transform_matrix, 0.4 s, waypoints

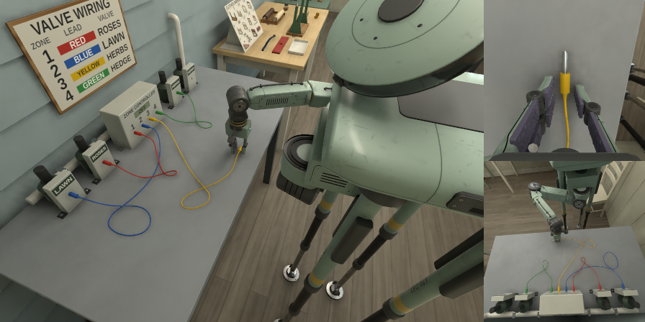R 483 -223 22, -1 -11 -99, -100 1 1, 28. Base. Camera 257 482 726, 20 -66 -72, -95 -32 3
matrix: -0.005 -1.000 -0.006 0.483 -0.994 0.006 -0.106 -0.223 0.106 0.006 -0.994 0.022; gripper: 0.028
base: 0.000 0.000 0.000

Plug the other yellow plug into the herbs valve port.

matrix: -0.005 -1.000 -0.006 0.483 -0.994 0.005 -0.107 -0.224 0.107 0.006 -0.994 0.021; gripper: 0.007
